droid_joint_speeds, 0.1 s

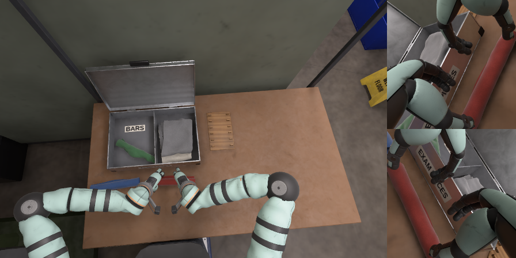R joints 108 52 -106 130 63 -69 118, 425 -58 928, 0 0 -100, 93 36 0, 51, tips 12 8 104, 18 72 105, 3 71 105. L joints 97 51 -94 127 66 -72 106, 429 38 927, 0 0 -100, -89 45 0, 52, tips 12 -7 105, 18 -71 105, 3 -72 105. Torso joints 236. Base. Camera 304 -98 1891, 34 -3 -94, -8 -100 0

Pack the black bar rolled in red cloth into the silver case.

[-0.08, -0.04, -0.01, -0.05, -0.08, 0.00, 0.01, 0.36, 0.000, 0.000, 0.000, 0.000, 0.000, 0.000, 0.000, 0.000, 0.000, -0.07, -0.03, -0.02, -0.05, -0.09, 0.02, -0.01, 0.35, 0.000, 0.000, 0.000, 0.000, 0.000, 0.000, 0.000, 0.000, 0.000, 0.000, 0.000, 0.000, 0.00]
